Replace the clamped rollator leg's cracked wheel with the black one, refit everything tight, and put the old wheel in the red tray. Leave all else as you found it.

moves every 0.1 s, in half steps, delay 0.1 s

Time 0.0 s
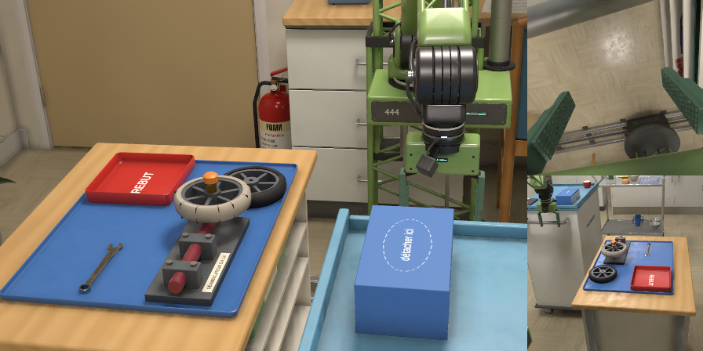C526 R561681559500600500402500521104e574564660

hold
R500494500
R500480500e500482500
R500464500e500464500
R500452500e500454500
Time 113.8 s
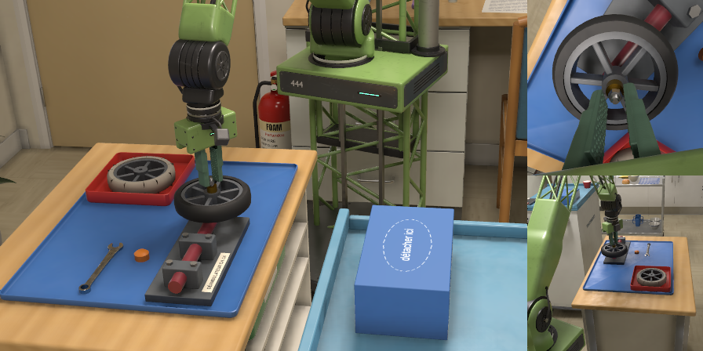C526 R463692623500600500434500425021e492539690

R500500500500418500500
R500500500500418500500
R500500500500418500500
R500500500500418500500
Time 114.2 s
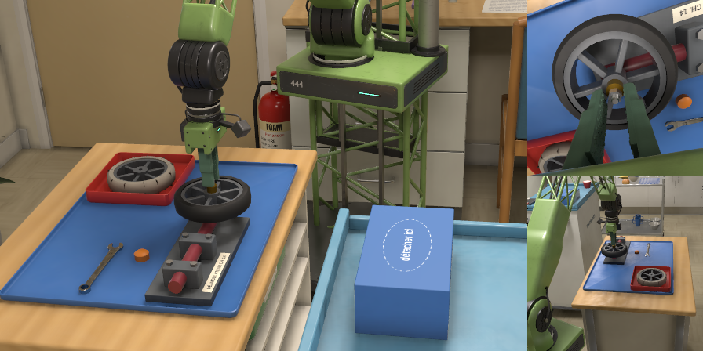C526 R463692623500600500483500401021e492539690

R500500500500418500500
R500500500500438500500
R500500500500472500500
hold
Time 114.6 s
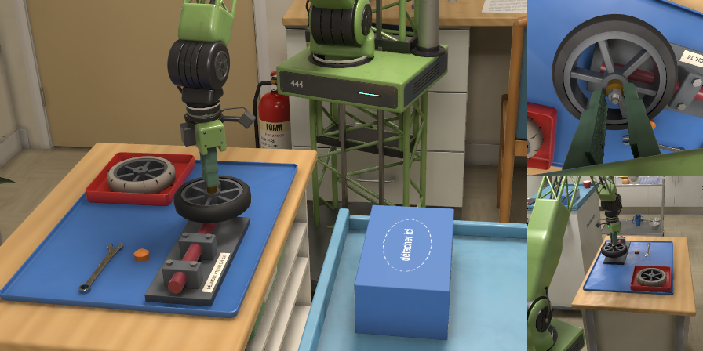C526 R463692623500600500533500406021e491539690

hold
R500500500500500500489
hold
hold
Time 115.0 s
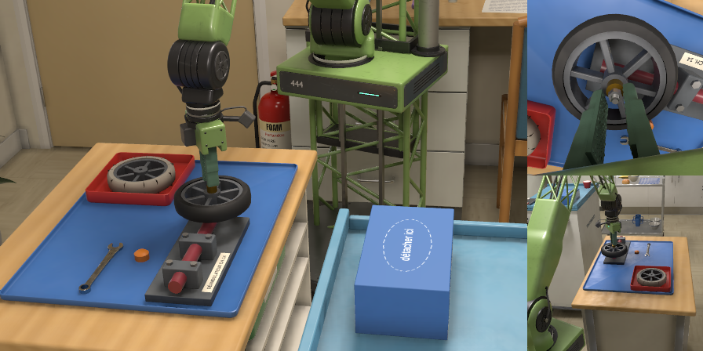C526 R463692623500600500534500406016e491539690

hold
R500500500500508500500
R500500500500538500500
R500500500500568500500
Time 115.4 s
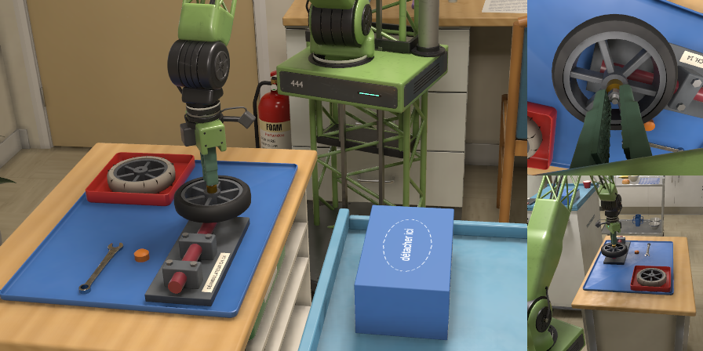C526 R463692623500600500528500404012e491539690

R500500500500580500500
R500500500500582500500
R500500500500582500500
R500500500500582500500
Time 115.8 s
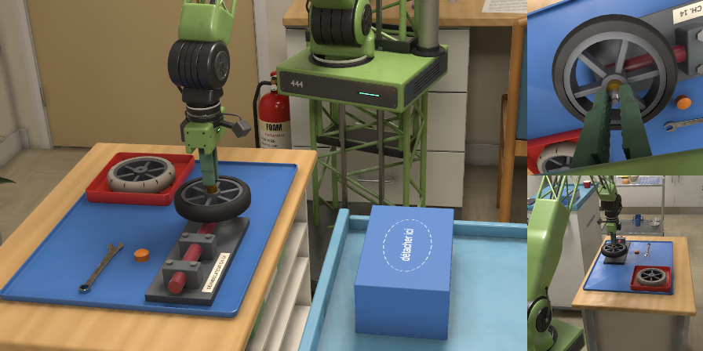C526 R463692623500600500469500405012e492539690

R500500500500582500500
R500500500500584500500
R500500500500584500500
R500500500500582500500
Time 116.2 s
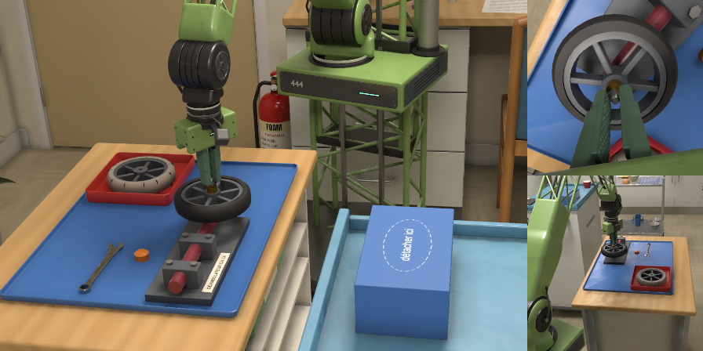C526 R463692623500600500419500441012e492539690

R500500500500582500500
R500500500500582500500
R500500500500582500500
R500500500500582500500
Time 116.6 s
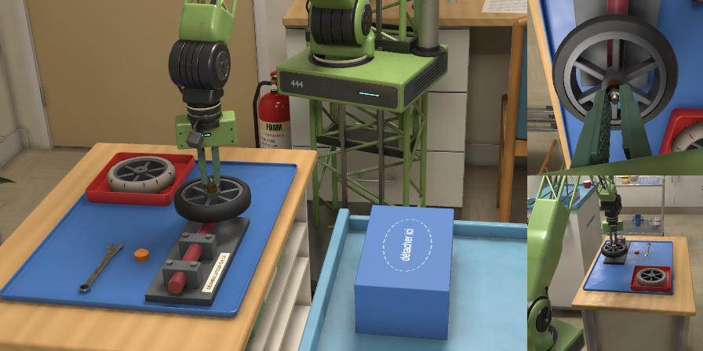C526 R463692623500600500400500499012e492539690

R500500500500582500500
R500500500500582500500
R500500500500582500500
R500500500500582500500
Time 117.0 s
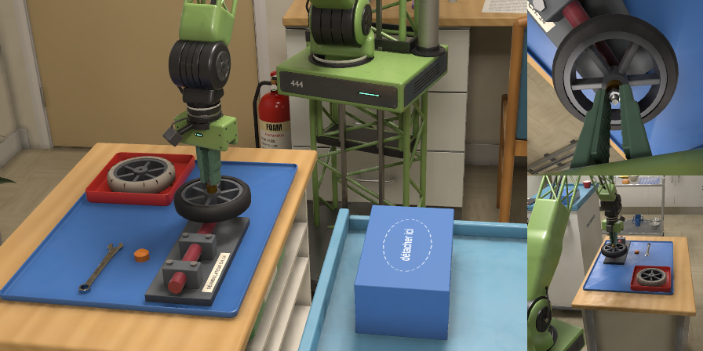C526 R463693623500600500418500558012e492539690

R500500500500582500500
R500500500500582500500
R500500500500582500500
R500500500500582500500
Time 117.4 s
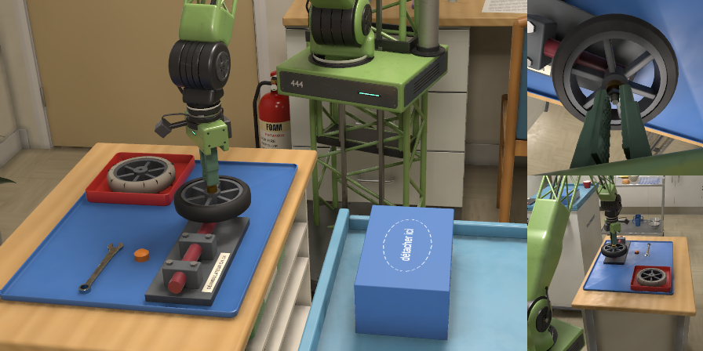C526 R463693623500600500475500597012e492539690

R500500500498584500500
R500500500498584500500
R500500500500582500500
R500500500500582500500
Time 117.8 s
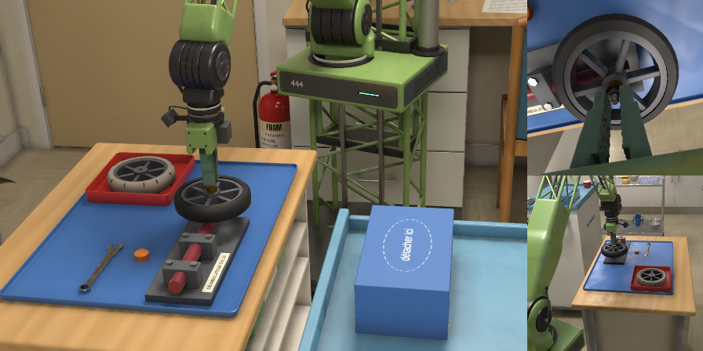C526 R463693623500600500529500596012e492539690

R500500500500582500500
R500500500500582498500
R500500500500582500500
R500500500500582500500
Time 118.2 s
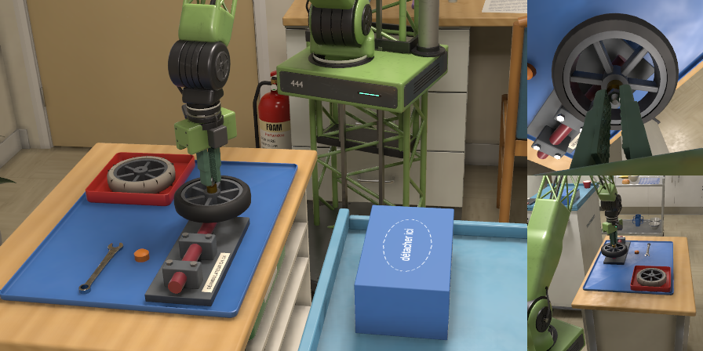C526 R463693623500600500579500561012e492539690

R500500500500582500500
R500500500500582500500
R500500500500582500500
R500500500500564500500
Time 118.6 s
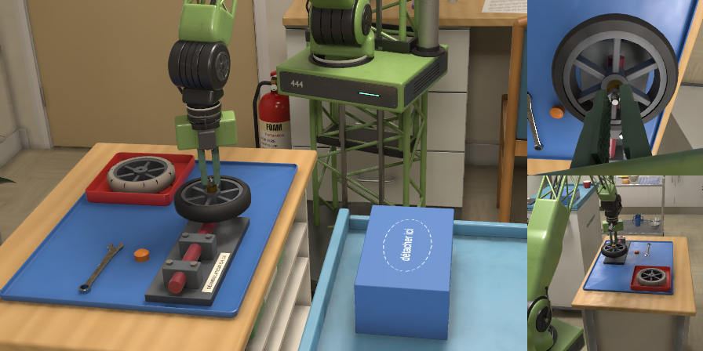C526 R463693623500600500600500503012e492539690

R500500500500532500500
hold
hold
R500500500500498500510
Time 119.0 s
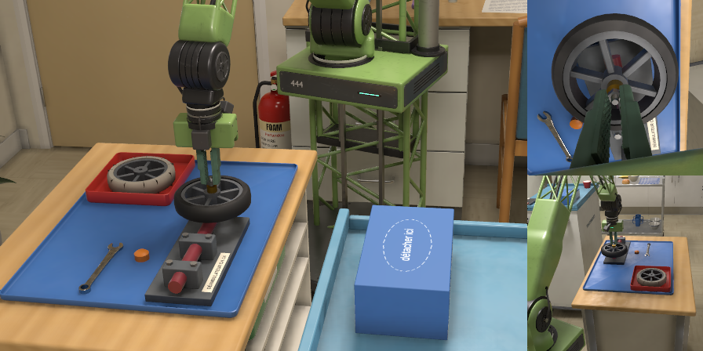C526 R463693623500600500598500481012e492539690

R500500500500498500508
hold
hold
R500500500500494500500
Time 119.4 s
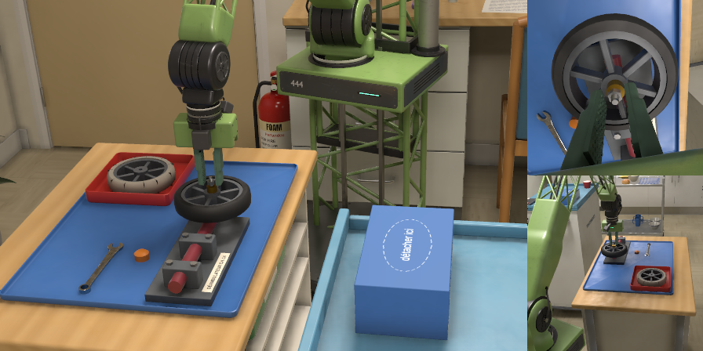C526 R463693623500600500598500482023e492539690

R500500500500466500500
R500500500500436500500
R500500500500420500500
R500500500500418500500
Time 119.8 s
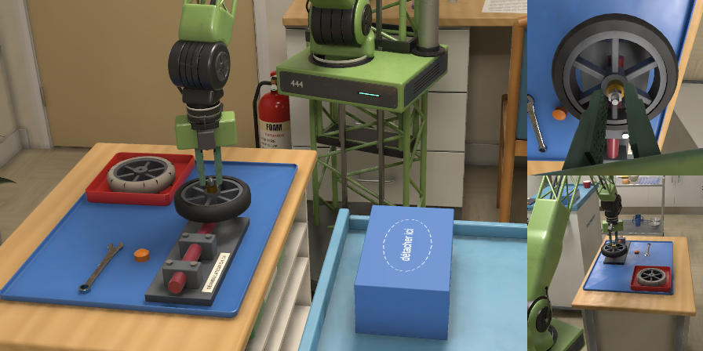C526 R463693623500600500597500523021e492539690

R500500500500418500500
R500500500500418500500
R500500500500418500500
R500500500500418500500
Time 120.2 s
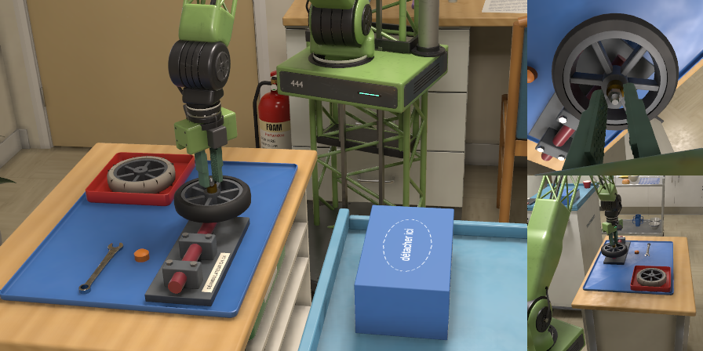C526 R463693623500600500572500570021e492539690

R500500500500418500500
R500500500500418500500
R500500500500418500500
R500500500500418500500
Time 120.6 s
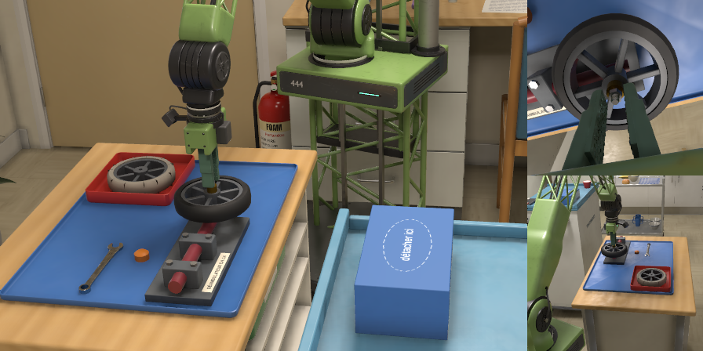C526 R463693623500600500518500598021e492539690

R500500500500418500500
R500500500500418500500
R500500500500418500500
R500500500500416500500
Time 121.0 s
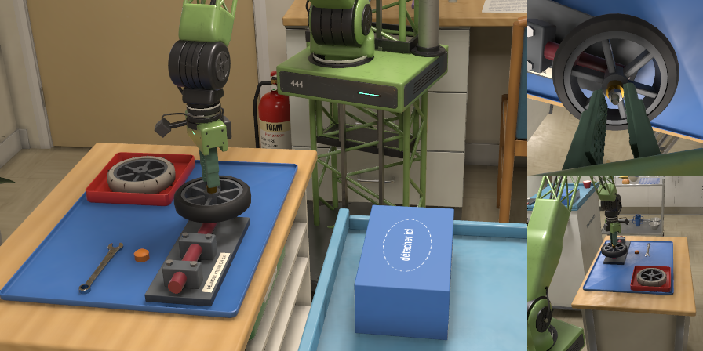C526 R463693623500600500457500590021e492539690

R500500500500416500500
R500500500500418500500
R500500500500418500500
R500500500500418500500
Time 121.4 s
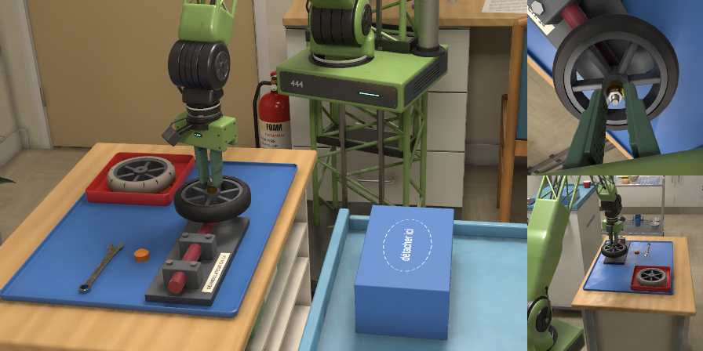C526 R463693623500600500412500548021e492539690

R500500500500418500500
R500500500500418500500
R500500500500418502500
R500500500500418502500
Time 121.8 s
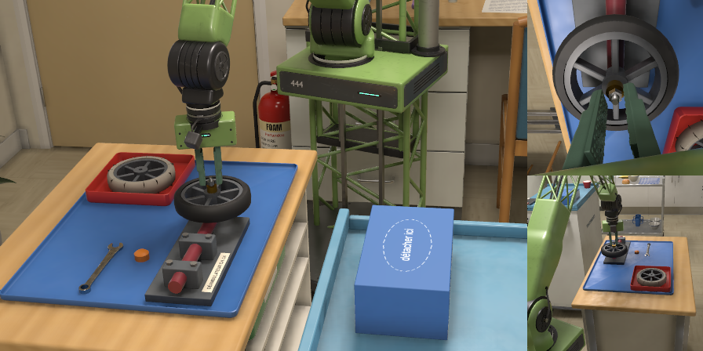C526 R463693623500600500401500488021e491539690

R500500500500418500500
R500500500500418500500
R500500500500418500500
R500500500500418500500
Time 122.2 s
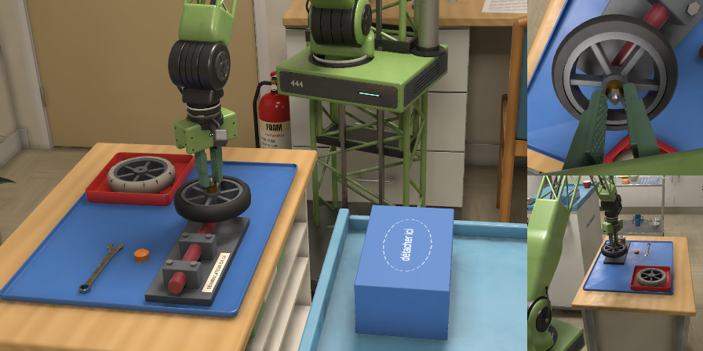C526 R463693623500600500427500432021e492539690

R498502500500418500500
R500500500500418500500
R500500500500418500500
R500500500500418500500
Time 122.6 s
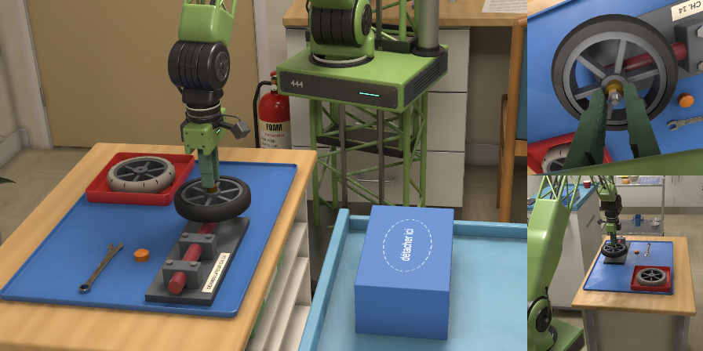C526 R463693623500600500480500402021e491539690

R500500500500418500500
R500500500500432500500
R500500500500466500500
hold
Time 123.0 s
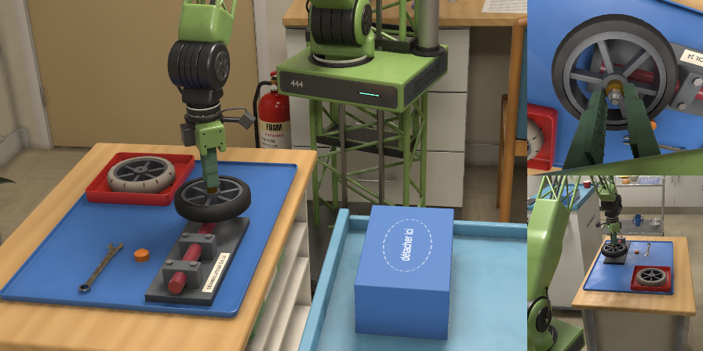C526 R463693623500600500533500405021e491539690

R500500500500500500500
hold
R500500500500500500489
hold
hold
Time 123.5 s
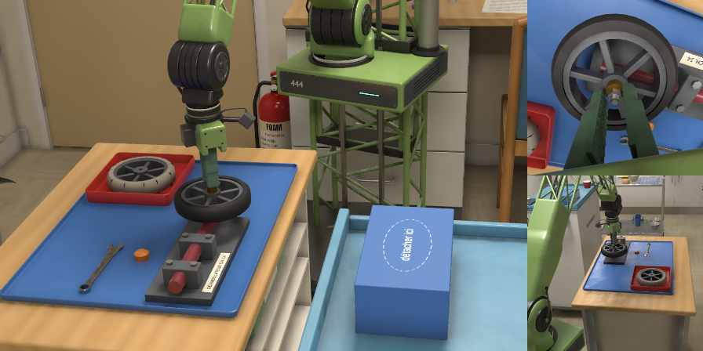C526 R463693623500600500533500406013e491539690

hold
R500500500500516500500
R500500500500548500500
R500500500500572500500
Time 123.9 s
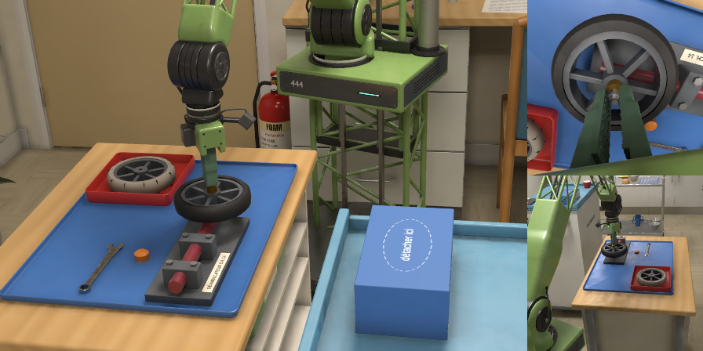C526 R463693623500600500524500403012e491539690

R500500500500582500500
R500500500500582500500
R500500500500582500500
R500500500500582500500
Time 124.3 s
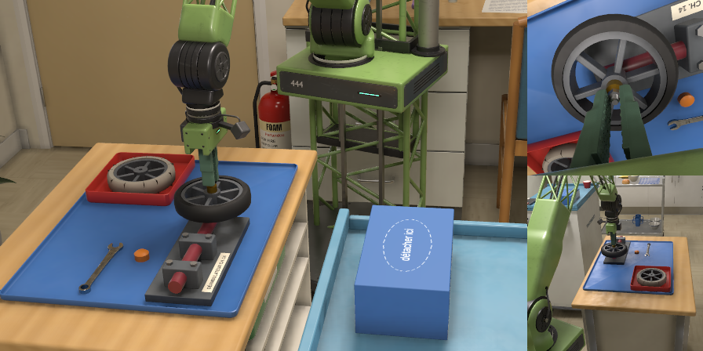C526 R463693623500600500464500407012e491539690

R500500500500582500500
R500500500500582500500
R500500500500582500500
R500500500500582500500
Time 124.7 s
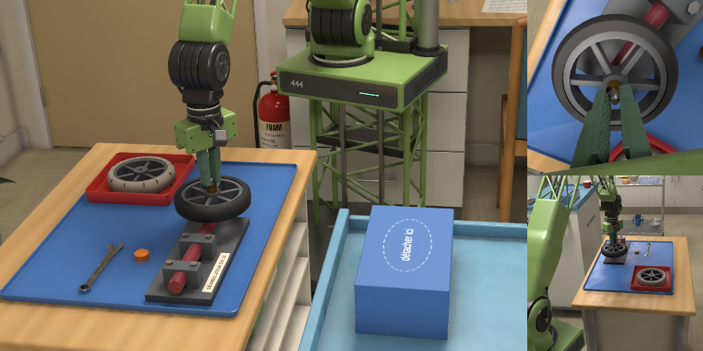C526 R463693623500600500417500445012e491539690

R500500500500582500500
R500500500500584500500
R500500500500584500500
R500500500500582500500
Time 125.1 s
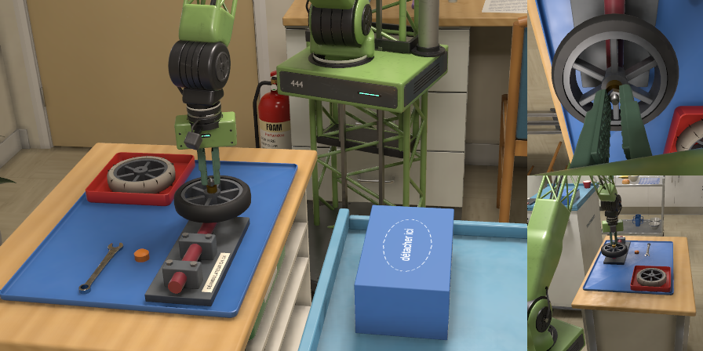C526 R463693623500600500401500512012e492539690

R500500500500582500500
R500500500500582500500
R500500500500582500500
R500500500500582500500
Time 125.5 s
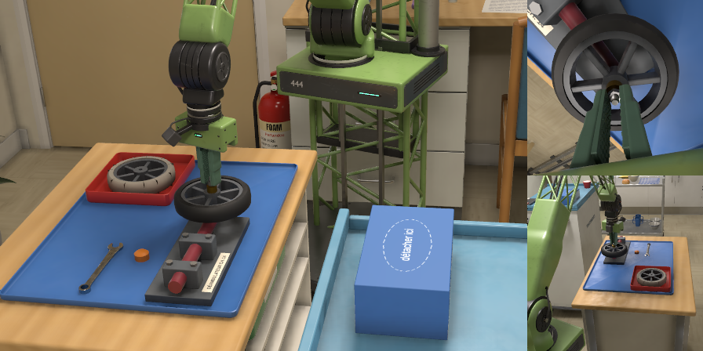C526 R463693623500600500421500562012e492539690

R500500500500582500500
R500500500500582500500
R500500500500582500500
R500500500500582500500
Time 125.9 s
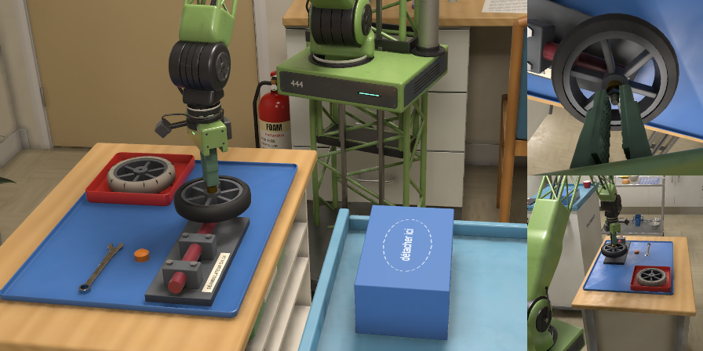C526 R463693623500600500472500596012e492539690

R500500500500582500500
R500500500500582500500
R500500500500582500500
R500500500500582500500
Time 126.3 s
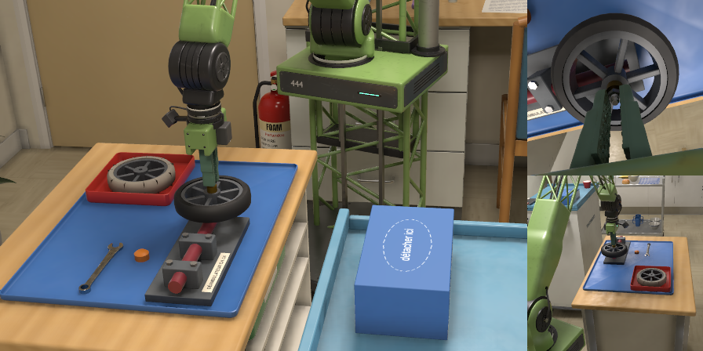C526 R463693623500600500533500594012e492540690

R500500500500584500500
R500500500500584500500
R500500500500582500500
R500500500500582500500
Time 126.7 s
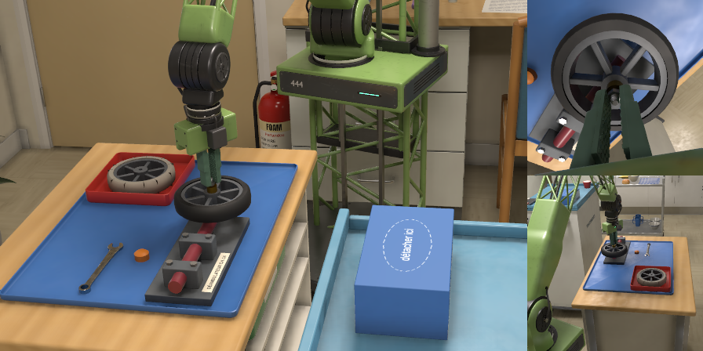C526 R463693623500600500582500557012e492540690

R500500500500582500500
R500500500500582500500
R500500500500580500500
R500500500500554500500
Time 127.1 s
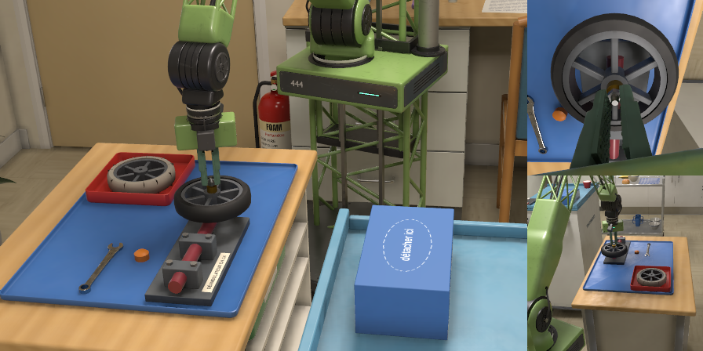C526 R463693623500600500600500499012e491540690

R500500500500522500500
hold
hold
R500500500500498500510
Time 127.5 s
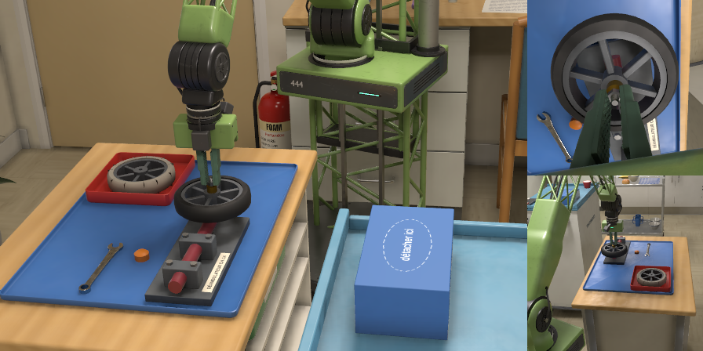C526 R463693623500600500598500481012e491540690

R500500500500500500508
hold
hold
R500500500500486500500
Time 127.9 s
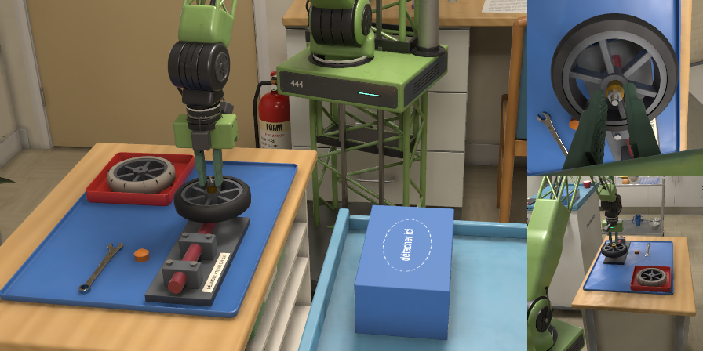C526 R463693623500600500598500481021e491540690

R500500500500454500500
R500500500500428500500
R500500500500420500500
R500500500500418500500
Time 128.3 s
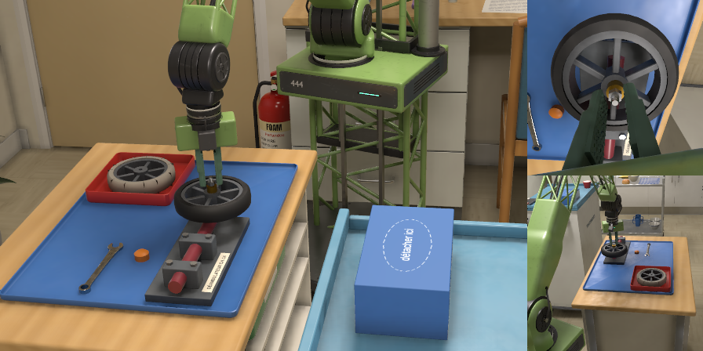C526 R463693623500600500598500520021e491540690

R500500500500418500500
R500500500500418500500
R500500500500418500500
R500500500500418500500
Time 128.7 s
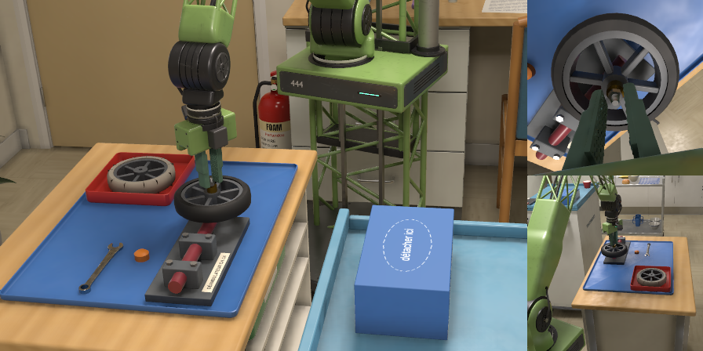C526 R463693623500600500568500573021e492540690

R500500500500418500500
R500500500500418500500
R500500500500416500500
R500500500500416500500
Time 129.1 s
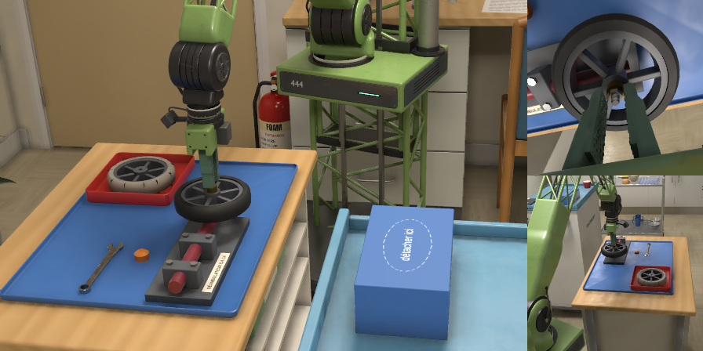C526 R463693623500600500513500599021e492540690

R500500500500418500500
R500500500500418500500
R500500500500418500500
R500500500500418500500
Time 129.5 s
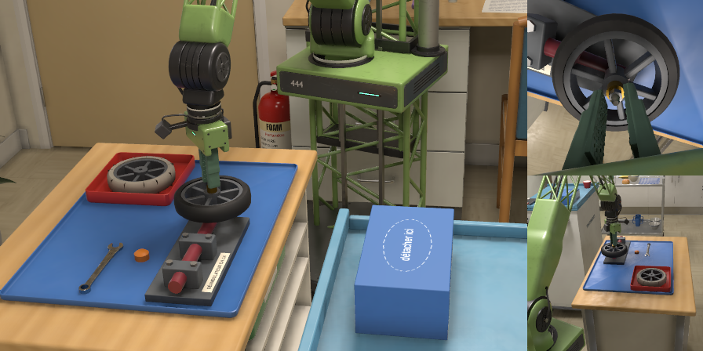C526 R463693623500600500452500588021e492540690

R500500500500418500500
R500500500500418500500
R500500500500418500500
R500500500500418500500
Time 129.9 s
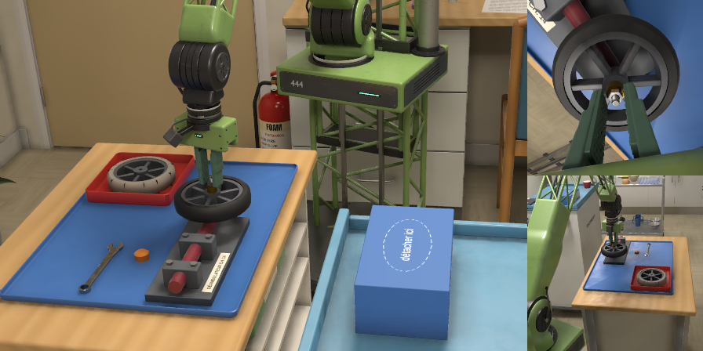C526 R463693623500600500407500537021e492539690

R500500500500418500500
R500500500500418500500
R500500500500418500500
R500500500500418500500
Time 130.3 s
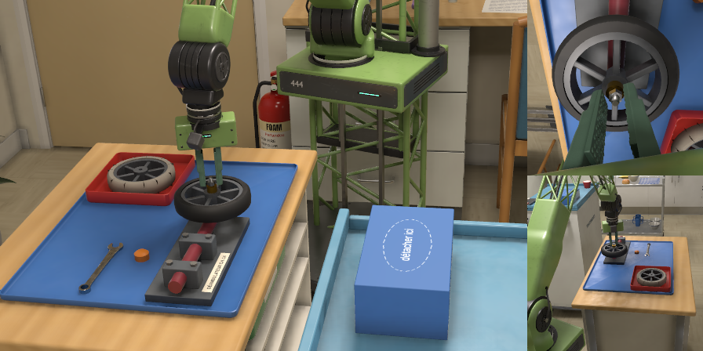C526 R463693623500600500401500483021e491539690

R500500500500418500500
R500500500500418502500
R500500500500418502500
R500500500500418500500
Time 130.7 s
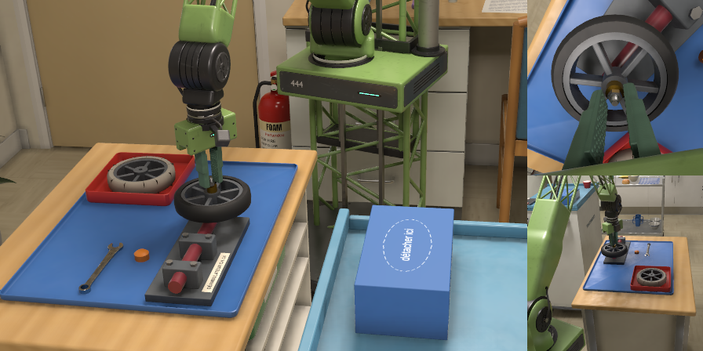C526 R463693623500600500430500429021e492539690

R498500500500418500500
R500500500500418500500
R500500500500418500500
R500500500500418500500
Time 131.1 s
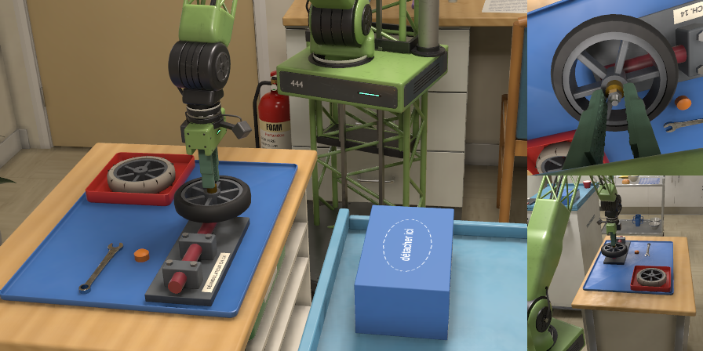C526 R463693623500600500484500401021e492539690

R500500500500418500500
R500500500500442500500
R500500500500476500500
hold
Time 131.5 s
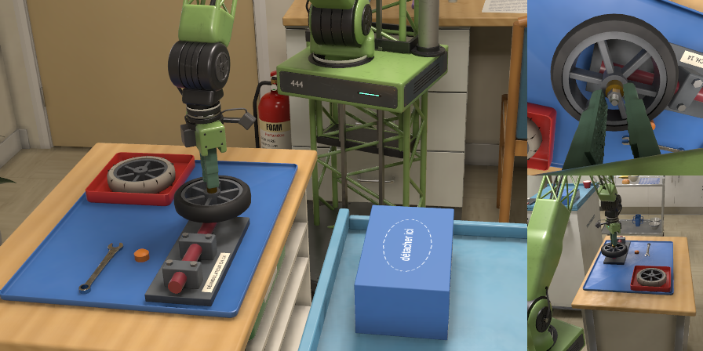C526 R463693623500600500533500406021e491539690

hold
R500500500500500500489
hold
hold
R500500500
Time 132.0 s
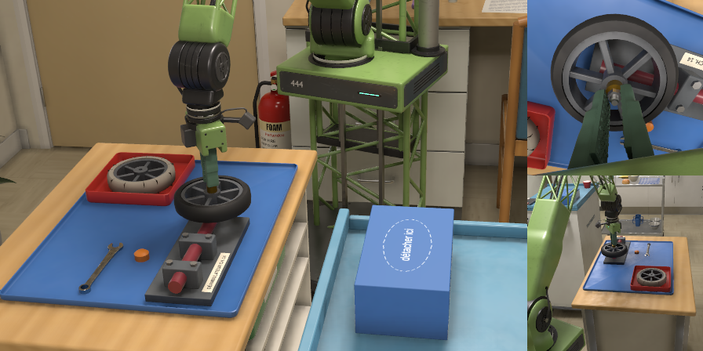C526 R463693623500600500534500406013e491539690

R500500500500510500500
R500500500500542500500
R500500500500570500500
R500500500500580500500
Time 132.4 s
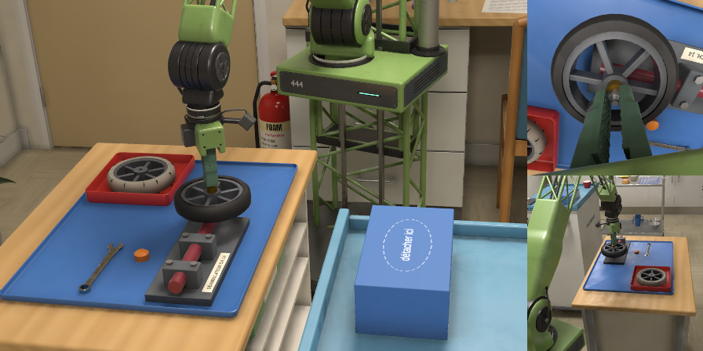C526 R463693623500600500520500402012e491540690

R500500500500582500500
R500500500500582500500
R500500500500582500500
R500500500500582500500
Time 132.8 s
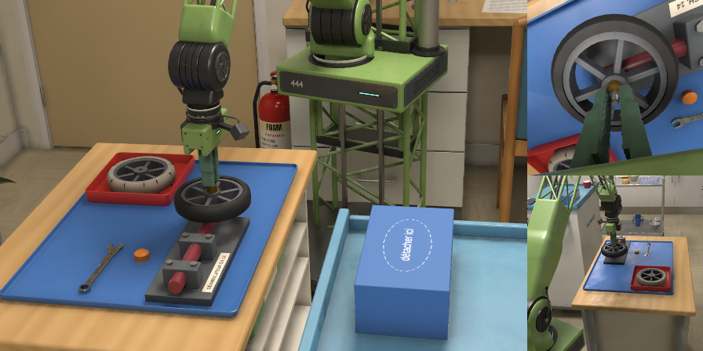C526 R463693623500600500453500412012e491540690

R500500500500582500500
R500500500500582500500
R500500500500582500500
R500500500500584500500
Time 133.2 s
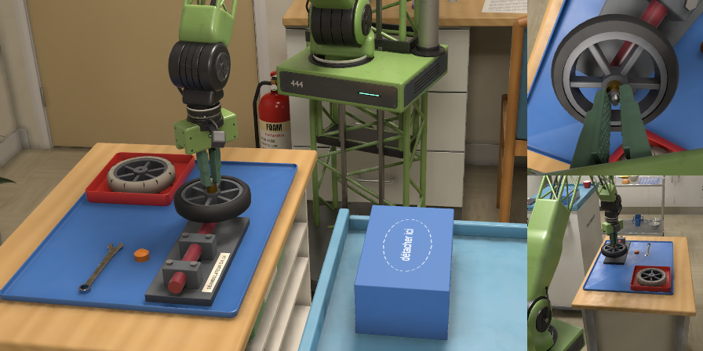C526 R463693623500600500414500449012e492540690

R500500500500584500500
R500500500500582500500
R500500500500582500500
R500500500500582500500
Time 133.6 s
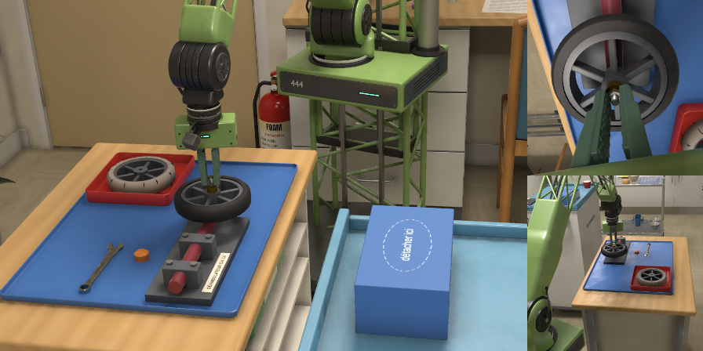C526 R463693623500600500400500509012e492540690

R500500500500582500500
R500500500500582500500
R500500500500582500500
R500500500500582500500
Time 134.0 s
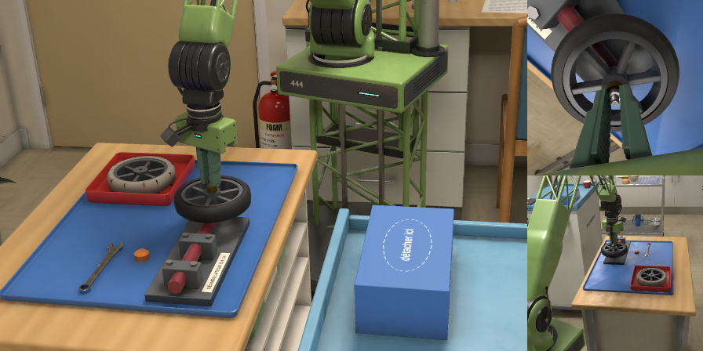C526 R463693623500600500424500565012e492540690

R500500500500582500500
R500500500500582500500
R500500500500582500500
R500500500500582500500
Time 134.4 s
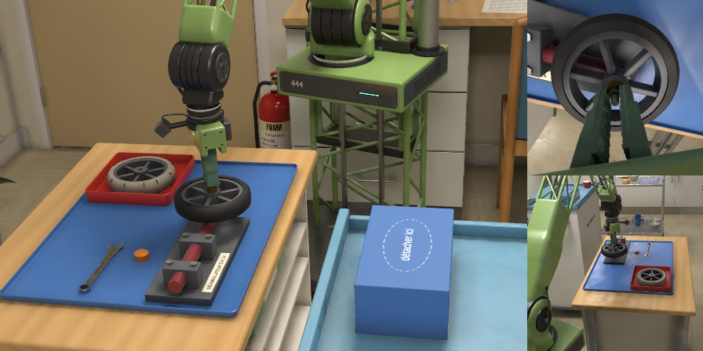C526 R463693623500600500476500597012e491540690

R500500500500582500500
R500500500500582500500
R500500500500584500500
R500500500500584500500
